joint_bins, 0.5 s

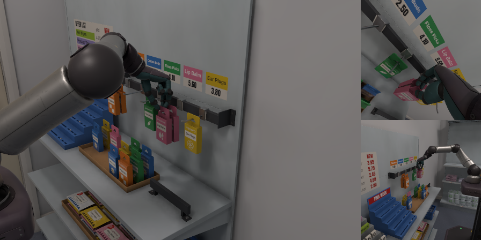R joints 45 55 95 100 -99 77 57, 593 46 288, 9 -27 -96, 100 1 9, 9, tips 15 35 125, 23 59 125, 7 59 126, -10 41 62, -22 39 56. Torso joints 680. Base. Camera -1 -759 642, 60 71 -37, 77 -64 1

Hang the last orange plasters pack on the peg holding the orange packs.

132 117 144 155 142 142 151 36 128 127 128 128 128 128 128 128 128 128 128 129 128 128 129 128 128 128 128
